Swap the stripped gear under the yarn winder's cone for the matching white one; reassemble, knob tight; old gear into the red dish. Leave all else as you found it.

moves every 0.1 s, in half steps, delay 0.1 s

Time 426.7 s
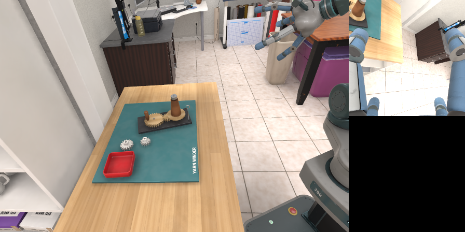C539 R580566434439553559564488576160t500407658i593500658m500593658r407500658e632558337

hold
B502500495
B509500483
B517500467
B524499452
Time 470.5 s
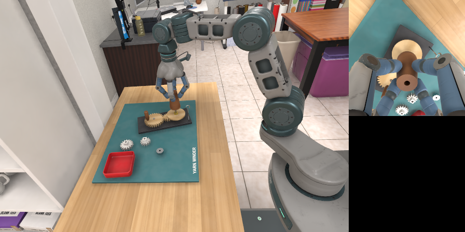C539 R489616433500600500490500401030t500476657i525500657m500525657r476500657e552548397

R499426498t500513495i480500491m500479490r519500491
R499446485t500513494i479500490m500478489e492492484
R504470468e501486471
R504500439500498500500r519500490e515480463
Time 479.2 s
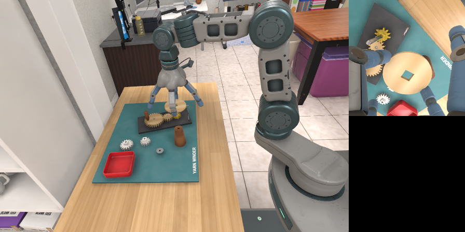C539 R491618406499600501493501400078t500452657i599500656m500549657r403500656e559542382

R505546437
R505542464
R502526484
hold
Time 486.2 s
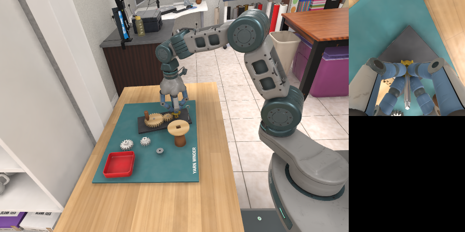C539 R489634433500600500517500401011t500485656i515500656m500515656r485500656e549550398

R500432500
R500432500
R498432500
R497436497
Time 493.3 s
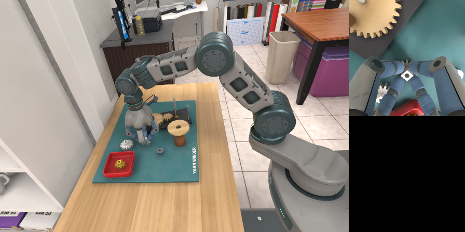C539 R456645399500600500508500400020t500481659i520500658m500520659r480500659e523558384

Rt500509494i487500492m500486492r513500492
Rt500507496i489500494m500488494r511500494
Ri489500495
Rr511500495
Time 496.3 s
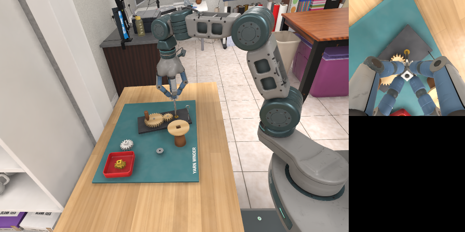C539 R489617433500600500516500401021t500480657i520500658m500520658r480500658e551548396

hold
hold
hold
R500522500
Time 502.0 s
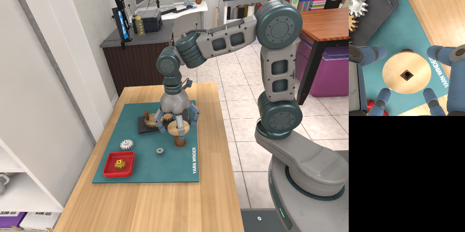C539 R492630395500600500517500401097t500442657i558500657m500558657r442500657e559542382

Rt500512500i488500500m500488500r512500500
hold
Rt500507500i493500500m500493500r507500500
Rt500503499i494500499m500494499r506500499
Rt500506499i489500498m500489498r510500498
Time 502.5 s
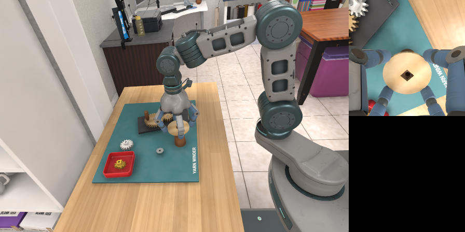C539 R492630395500600500517500401078t500452657i549500657m500549657r451500657e559542382

Rt500510497i483500496m500483496r516500496
Rt500510498
Ri485500497r515500497
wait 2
R500496500
R500488502
R498470516
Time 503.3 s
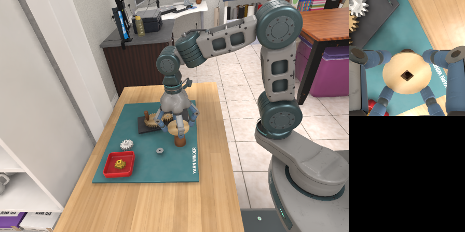C539 R492629395500600500517500401078t500452657i548500657m500549657r452500657e559542382

R497452536
R495448563500502500500
R494452583
R494462593500502500500
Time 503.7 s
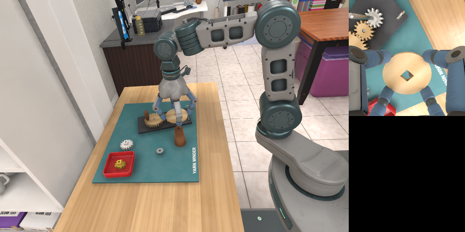C539 R491618407500600500516500401078t500452657i548500657m500549657r452500657e559543385

R493472597
R491486597
R493498591502502500500
R495514565
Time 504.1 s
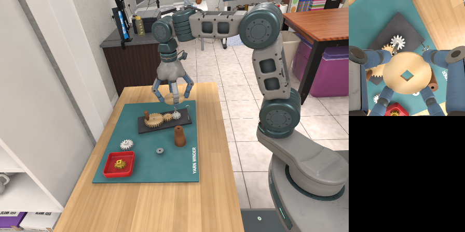C539 R489615428500600500515500401078t500452657i548500657m500549657r452500657e552546393

R497524536
R499518514
R499506504
hold
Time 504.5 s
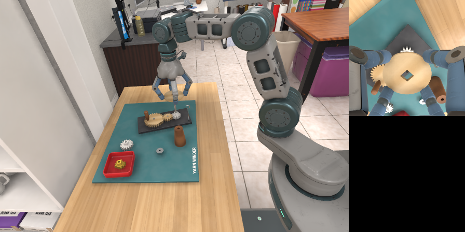C539 R489618433500600500515500401078t500452657i548500657m500549657r452500657e551548395

hold
R500522500
R501546502500502500500
R501560502
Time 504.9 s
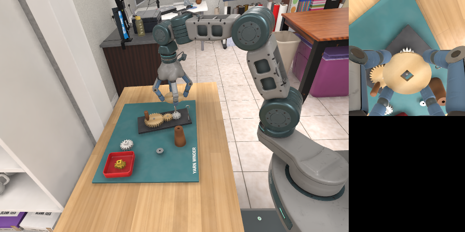C539 R489623433500600500514500401078t500452657i548500657m500549657r452500657e550548396

R502562500
R500562498
R500560500
R500546500
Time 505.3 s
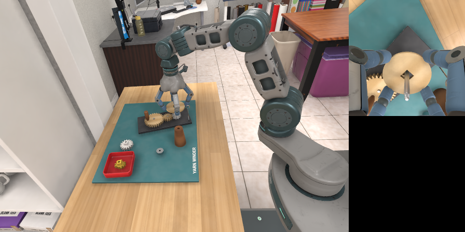C539 R489636433500600500514500401078t500452657i548500657m500549657r452500657e548550397

R500530500
R499514498
R499504498
R497502495
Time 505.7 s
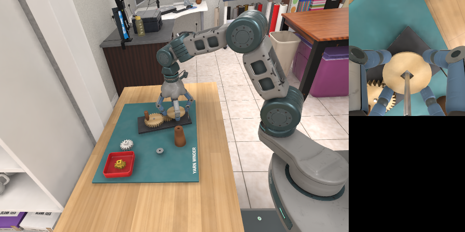C539 R489640433500600500514500401078t500452657i549500657m500549657r452500657e548550398

hold
R500504498
R501502502
R501502502
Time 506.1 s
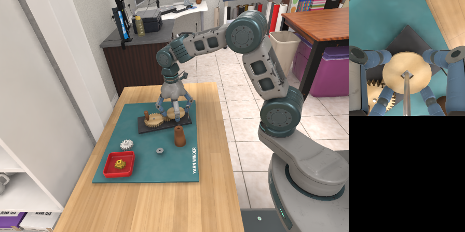C539 R489641433500600500514500401078t500452657i548500657m500549657r452500657e547550398

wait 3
Rt500504500i492500499m500492499r507500499
Rt500499500i499500500m500499500r499500500
Rt500498500i502500500m500502500r498500500
Rt500496500i504500500m500504500r496500500
Rt500494500i507500500m500507500r494500500
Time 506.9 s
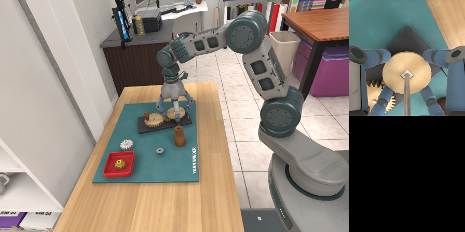C539 R489641433500600500514500401081t500450657i550500657m500550657r450500657e547550398

Rt500494500i507500500r494500500
Ri504500500m500504500
hold
R500490500
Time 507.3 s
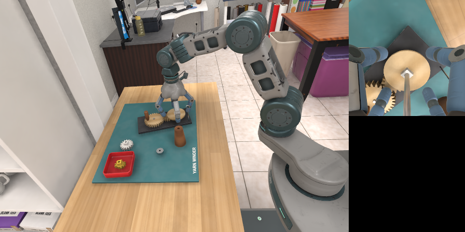C539 R489641433500600500514500401093t500444657i556500657m500556657r444500657e547550398

R500474500
R500458500
R500450500
R500446500
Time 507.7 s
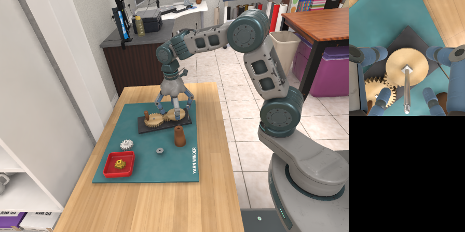C539 R489636433500600500514500401094t500444657i556500657m500556657r444500657e549549397

R500446498
R500442492500496500500t500512500i488500500m500488500r512500500
R501436480500490500500
R503442453499486498500t500512500i488500500m500488500r512500500
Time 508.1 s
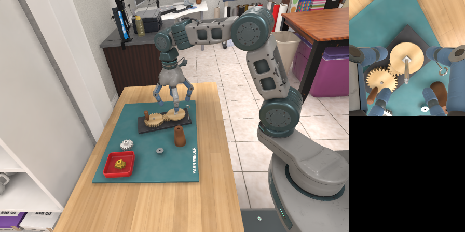C539 R489622432499600500516501401084t500449657i552500658m500552658r448500657e552547394

R506458425499482498500t500511500i488500500m500488500r512500500e528486470
R506478405500480500500t500501500i498500500m500498500r501500500
R508496399500480500500t500503500i493500499m500493499r506500499
R506516399498480500500t500504500i495500500m500495500r504500500
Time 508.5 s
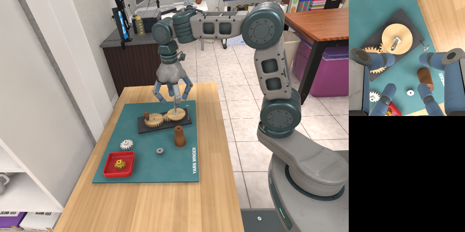C539 R490615418500600501527501404062t500460657i541500658m500541658r459500657e556544389

R505534402498480500500t500504500i495500500m500495500r504500500
R507542421498482500500t500504500i497500500m500497500r504500500
R506542448500484500500t500501500i497500499m500497499
R502534474500490500500t500505499i491500498m500491498r509500498
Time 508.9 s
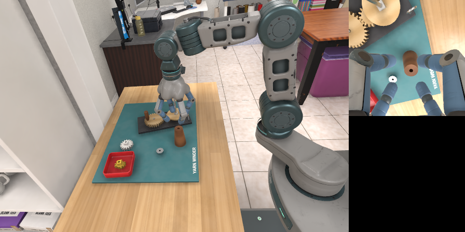C539 R492622397500600500542500409054t500463657i536500657m500536657r463500657e561542382

R500516492498496500500t500501500i497500500m500497500r502500500
Rt500505499i493500498m500493498r507500498
Rt500499501i504500501m500504501r497500501
hold
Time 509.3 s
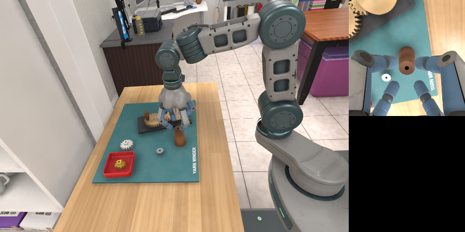C539 R492625395500600500545500411045t500467656i530500656m500531656r468500656e561542382

hold
R500520500i503500501
R500538500
R500544500
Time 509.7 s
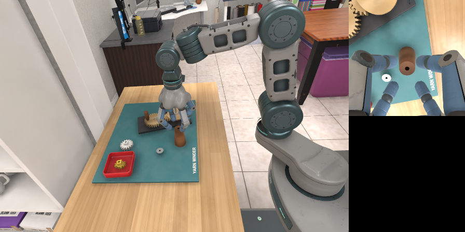C539 R492626395500600500545500411051t500465657i535500657m500535657r465500657e560542382

R500538500t500506500i494500500m500495500r505500500
R500530498t500512500i488500500m500489500r511500500
R500522500t500512500i488500500m500489500r511500500
R500512500t500505500i495500500m500496500r506500500
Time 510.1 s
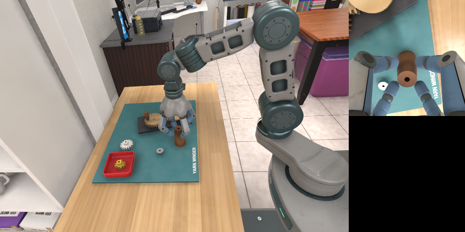C539 R492635395500600500545500411037t500473658i528500658m500529657r471500657e557543382

Rm500499500r504500500
Rt500504498i494500498m500495498r504500498
R500502500t500510496i485500494m500486494r513500495
Rt500515493i477500489m500478490r520500490
Rt500513494i480500490m500480491r518500491
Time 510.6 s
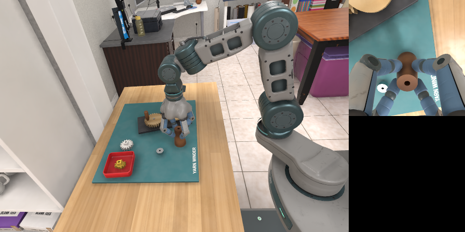C539 R492636395500600500545500411030t500477657i524500657m500525657r475500657e557543382

R500496500t500513494r518500491
R499476506i480500490m500480491r518500491
R499448514t500513494m500480490r519500491
R498428533500502500500i479500490m500479490
R496416550t500514493i478500489m500478489r520500490
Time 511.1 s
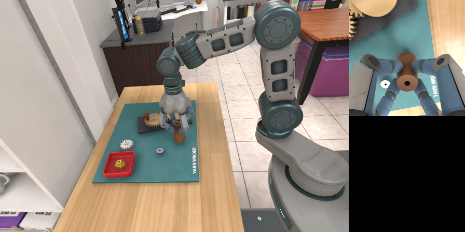C539 R492629397500600500545500411030t500477657i524500657m500525657r475500657e559543382

R494418567500502500500
R494424575500502500500
R494432583r521500490
R493438587500504498500
